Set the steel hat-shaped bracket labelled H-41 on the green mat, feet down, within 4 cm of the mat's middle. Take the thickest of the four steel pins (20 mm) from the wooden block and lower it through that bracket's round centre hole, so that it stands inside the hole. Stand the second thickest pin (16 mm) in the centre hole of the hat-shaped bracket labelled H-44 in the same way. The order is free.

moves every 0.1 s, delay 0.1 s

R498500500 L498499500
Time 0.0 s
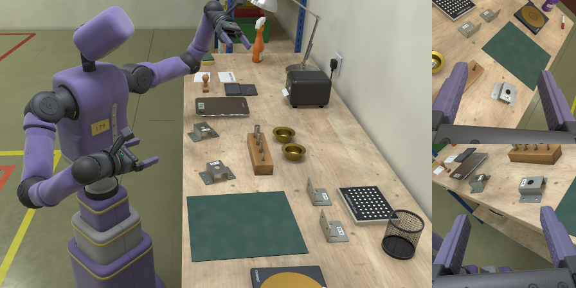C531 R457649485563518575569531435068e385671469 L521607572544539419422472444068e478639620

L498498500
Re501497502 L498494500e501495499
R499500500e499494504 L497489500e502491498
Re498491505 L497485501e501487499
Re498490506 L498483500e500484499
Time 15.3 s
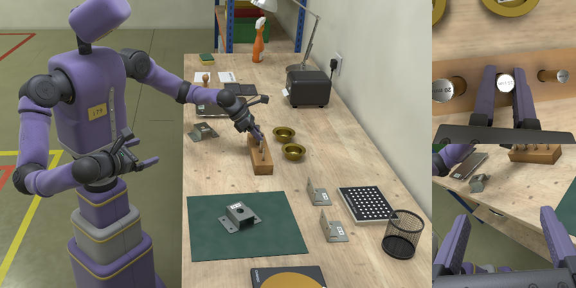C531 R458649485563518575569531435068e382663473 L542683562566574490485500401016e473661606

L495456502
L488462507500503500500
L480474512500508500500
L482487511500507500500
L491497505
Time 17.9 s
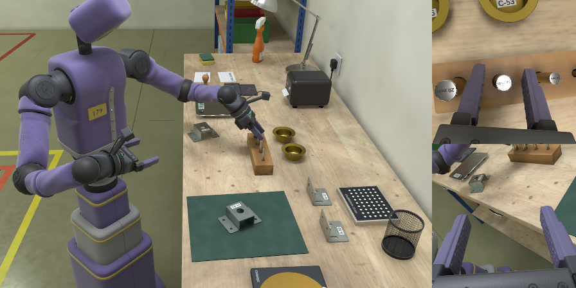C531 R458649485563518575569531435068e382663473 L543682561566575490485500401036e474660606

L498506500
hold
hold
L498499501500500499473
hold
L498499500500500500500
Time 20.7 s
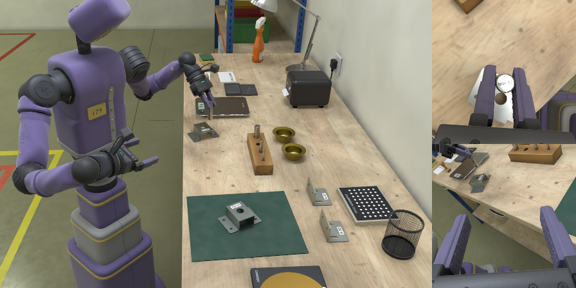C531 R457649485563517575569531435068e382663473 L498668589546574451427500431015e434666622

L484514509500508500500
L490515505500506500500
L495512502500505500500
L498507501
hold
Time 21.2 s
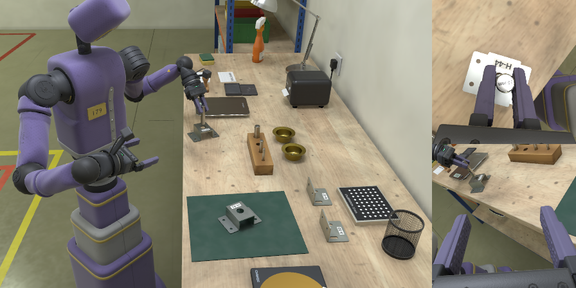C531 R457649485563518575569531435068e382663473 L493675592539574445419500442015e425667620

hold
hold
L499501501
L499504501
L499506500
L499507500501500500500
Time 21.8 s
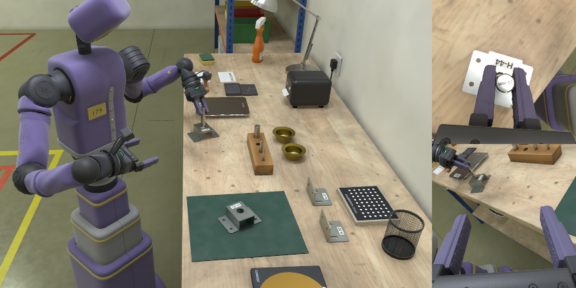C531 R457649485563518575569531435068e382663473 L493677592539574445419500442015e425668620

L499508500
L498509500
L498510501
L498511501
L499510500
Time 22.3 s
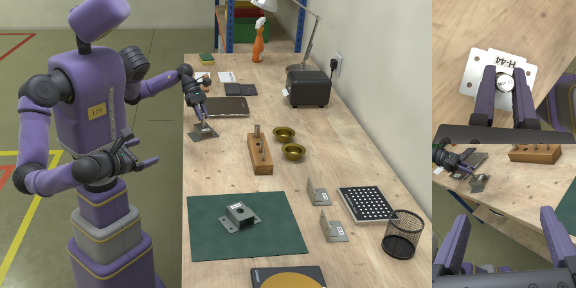C531 R457649485563518575569531435068e382663473 L493683592539575446419500442015e423669618

L499508500
L499506501
L499504501
L498502501
L498501500
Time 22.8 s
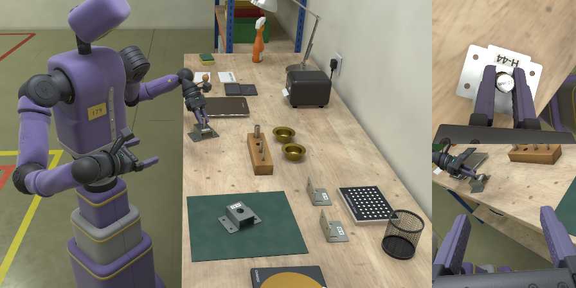C531 R457649485563518575569531435068e382663473 L493687592539575446419500442015e421670616

L499500500
hold
hold
L499499500500500500523
hold
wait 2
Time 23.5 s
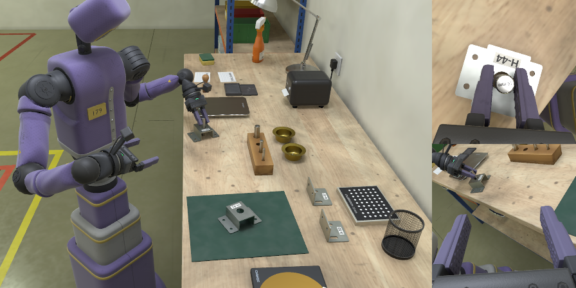C531 R457649485563518575569531435068e382663473 L493687592539575446419500442026e421670616

hold
hold
L499489501
L500477500
L509470497499499500500e521497509
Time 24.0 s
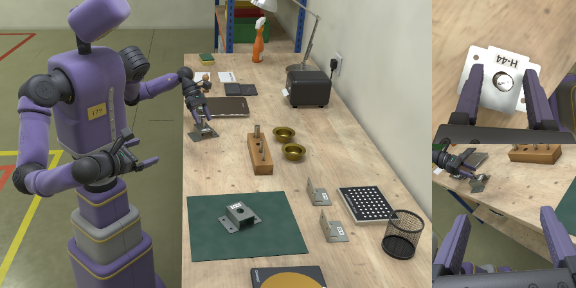C531 R457649485563517575569531435068e382663473 L493684592539575446419500442038e422670617

L520469492499497499500
L533480487499495499500
L543491484499494499500
L546496483499494499500
L547496483499493499500
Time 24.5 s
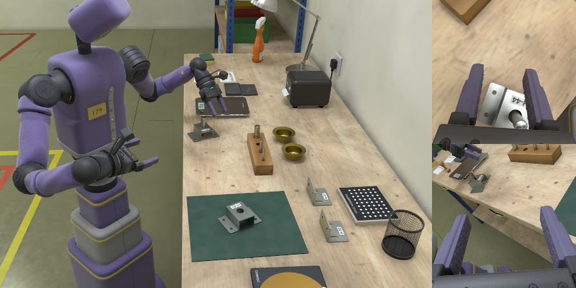C531 R458649485563518575569531435068e382663473 L510674586543574448423500436038e439667621

L546496483500493499500
L543496484500494498500
L537497486499494498500
L531497489499495499503
L522497492500496499500
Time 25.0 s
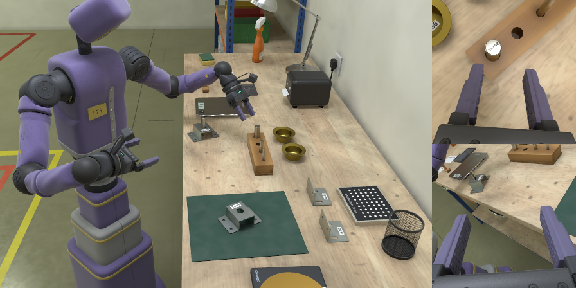C531 R458649485563518575569531435068e382663473 L534673577549573453431499428038e461662618

L513498495
L505498497
hold
L499499500
hold
hold
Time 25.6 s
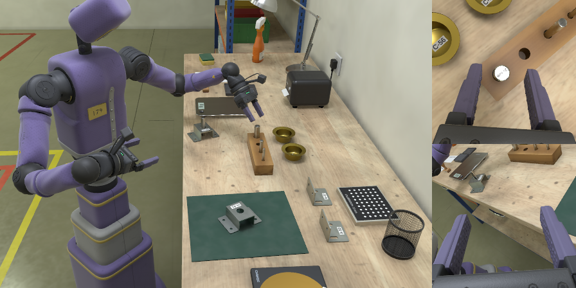C531 R457649485563518575569531435068e382663473 L539672575551573454433500426041e467659616

hold
L501508498
L503517496
L502521496
L501521498
L499517499
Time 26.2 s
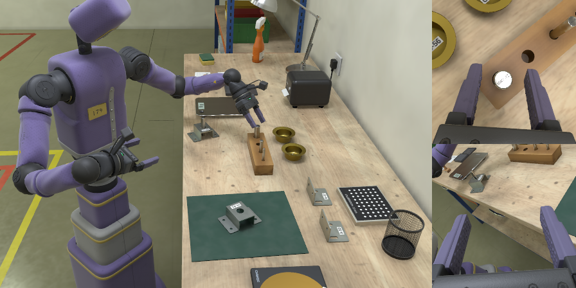C531 R458649485563518575569531435068e382663473 L541679573551573454433500426041e466660614

L498512500
L498506500
hold
hold
L498499500500500499471
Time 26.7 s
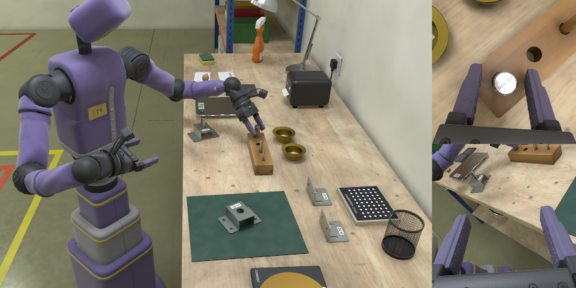C531 R457649485563518575569531435068e382663473 L541685573551573454433500426041e465662613

hold
hold
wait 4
L499499500500500500490
hold
hold
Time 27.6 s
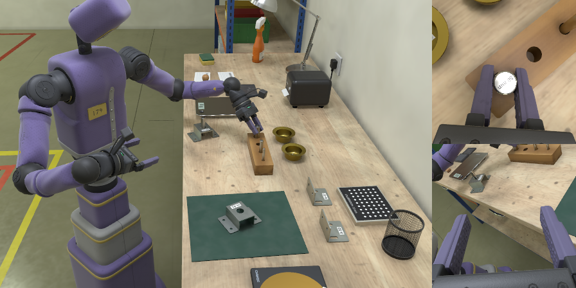C531 R457649485563518575569531435068e382663473 L541685573551573454433500426019e465663613

hold
hold
L498487500e504499498
L498473500
L498461500
L498453499
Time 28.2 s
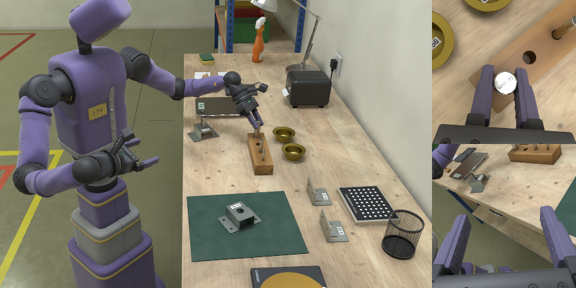C531 R458649485563518575569531435068e382663473 L541677573551573454433500426019e466661614

L496452491
L494457479499501499500
L491475465498503499500
L489493454498505498500
L488501449498506498500e512503482
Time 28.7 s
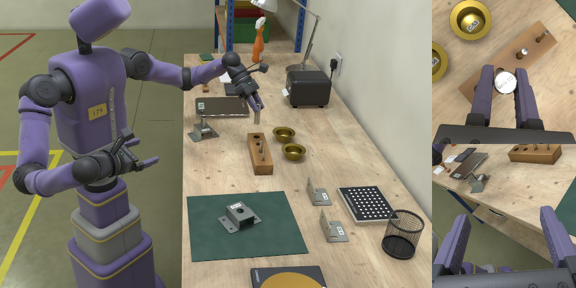C531 R458649485563518575569531435068e382663473 L539658561551572452431500427019e474652614

L487504449498505498500e513507476
L487504449498505498500e512509472
L486504448497505498500
L486504448497505498500
L487505448497506498500
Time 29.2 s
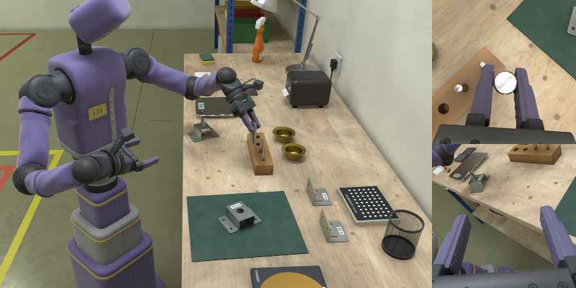C531 R458649485563518575569531435068e382663473 L533661533548569446425500434019e481655601

L487505448498506498500
L486504448498505499500
L486504448497505499500
L487504448497505498500
L487504449498505498500
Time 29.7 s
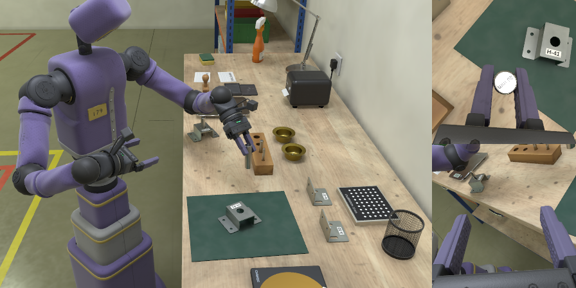C531 R457649485563518575569531435068e382663473 L527665504544565439419500441019e483659580

L486504450498505498500
L487504454498505498500
L488504459498504499500
L490508468498504499500
L492513478498503499500
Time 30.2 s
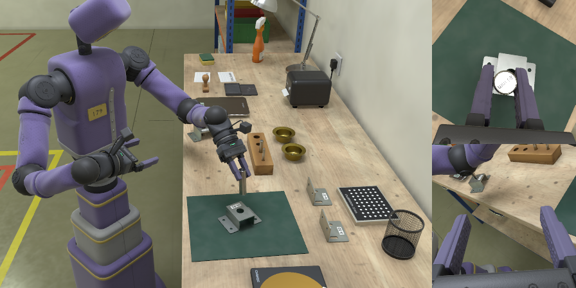C531 R457649485563517575569531435068e381663473 L521668479541563433415500448019e480657560

L495514489498502499500
L497512497499502499500
L498507500
hold
hold
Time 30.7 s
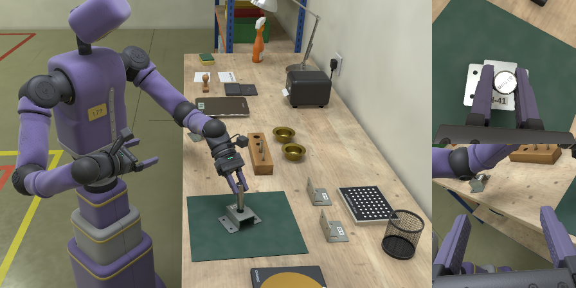C531 R457649485563517575569531435068e381663473 L520674474539561431413500451019e478658556

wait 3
L500499503
hold
L499498503
hold
hold
